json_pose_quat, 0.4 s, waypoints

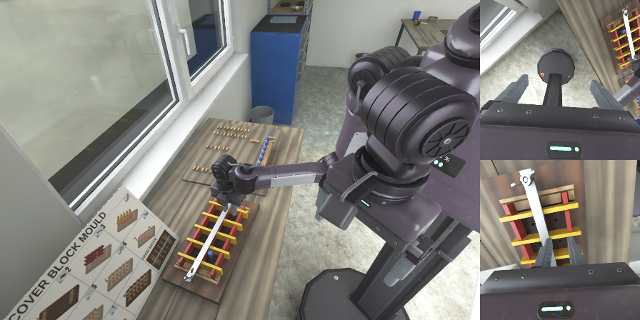R 361 -451 119, 0 0 -100, -49 87 0, 26. L 376 -24 520, 0 0 -100, 0 -100 0, 110. Base. Camera 602 56 854, -38 -64 -66, -84 55 -5
{"right": {"position": [0.361, -0.451, 0.119], "rotation": [0.002, -0.254, 0.967, 0.000], "gripper": 0.026}, "left": {"position": [0.376, -0.024, 0.520], "rotation": [0.001, -1.000, 0.000, 0.001], "gripper": 0.110}, "base": [0.000, 0.000, 0.000]}

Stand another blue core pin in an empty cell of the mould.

{"right": {"position": [0.238, -0.529, 0.119], "rotation": [0.000, -0.253, 0.967, 0.000]}, "left": {"position": [0.375, -0.024, 0.520]}}
